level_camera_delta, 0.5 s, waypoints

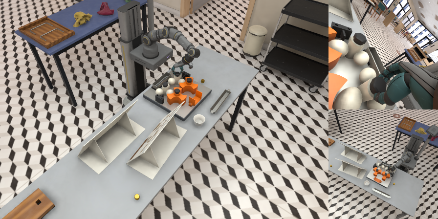R 106 1199 1415, -1 100 0, -98 -1 18, 29, tips 8 18 104, 21 60 106, 6 60 105. Base. Camera 1334, 0 75 66, 100 -1 0

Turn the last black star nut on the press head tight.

R500499499500510499502t500499500i500501500m500501500 B500500500
